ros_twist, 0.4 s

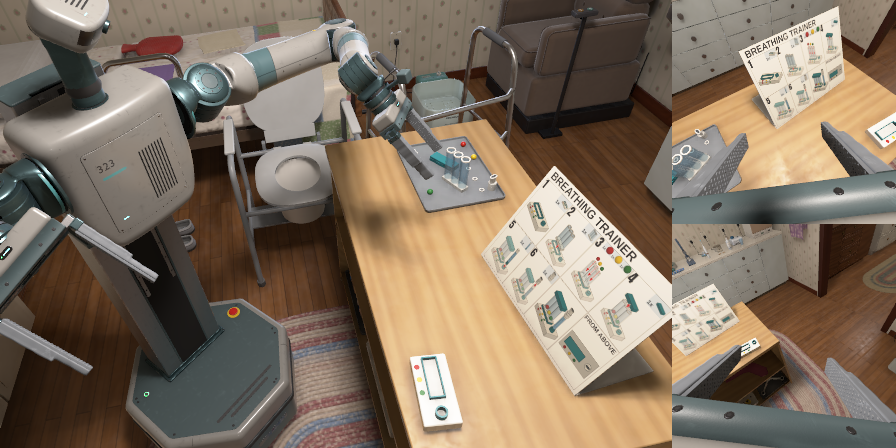R 483 -264 1251, 74 27 -62, 12 -95 -28, 128. L 546 475 1072, 66 18 -73, 35 -93 9, 112. Base. Camera 975 -360 1780, -48 53 -70, 79 61 -7

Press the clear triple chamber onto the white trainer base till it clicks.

right_twist: {linear: {x: 0.000, y: 0.000, z: 0.000}, angular: {x: 0.00, y: 0.00, z: 0.00}}
right_gripper: {position: 0.128}
left_twist: {linear: {x: -0.042, y: 0.218, z: -0.096}, angular: {x: -0.01, y: 0.12, z: 0.69}}
left_gripper: {position: 0.112}
cmd_vel: {linear: {x: 0.000, y: 0.000}, angular: {z: 0.000}}
